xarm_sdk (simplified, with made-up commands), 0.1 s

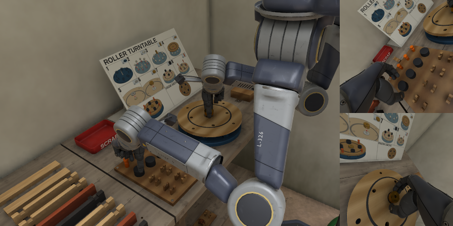R 404 20 875, 0 0 -100, 60 -80 0, 37, tips 15 21 124, 24 72 125, 6 73 125, -10 40 66, -22 40 59. L 424 351 859, 0 0 -100, -92 38 0, 42, tips 15 -19 125, 24 -75 125, 7 -76 125, -10 -40 66, -21 -39 60. Base. Camera -106 714 1413, 61 -59 -53, -74 -67 -9
right.set_servo_cartesian([403.7, 20.4, 874.9, 179.9, 0.2, 37.0])
right.set_gripper_position(328)
right.move_thumb(14.6, 20.5, 124.3)
right.move_index(24.2, 72.3, 125.0)
right.move_middle(6.2, 72.7, 124.9)
right.move_ring(-10.1, 40.3, 65.8)
right.move_little(-21.6, 39.6, 58.8)
left.set_servo_cartesian([424.4, 350.7, 859.0, -179.9, -0.2, -112.5])
left.set_gripper_position(371)
left.move_thumb(14.8, -18.6, 124.7)
left.move_index(23.6, -75.3, 125.5)
left.move_middle(6.6, -75.6, 125.4)
left.move_ring(-10.1, -40.4, 65.9)
left.move_little(-21.3, -38.9, 59.6)
base.move(0.0, 0.0, 0.0)

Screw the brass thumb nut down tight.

right.set_servo_cartesian([403.2, 19.4, 874.5, 179.9, 0.3, 63.0])
right.set_gripper_position(326)
right.move_thumb(14.6, 20.6, 123.5)
right.move_index(24.1, 72.4, 124.9)
right.move_middle(6.1, 72.1, 124.8)
right.move_ring(-10.2, 40.3, 66.0)
right.move_little(-20.6, 38.6, 59.8)
left.set_servo_cartesian([424.2, 350.4, 859.2, -179.9, -0.1, -112.5])
left.move_thumb(14.9, -18.4, 124.7)
left.move_index(23.6, -75.4, 125.5)
left.move_middle(6.6, -75.7, 125.4)
left.move_ring(-10.2, -40.7, 65.2)
left.move_little(-21.4, -39.4, 59.1)
base.move(0.1, -0.1, 0.0)
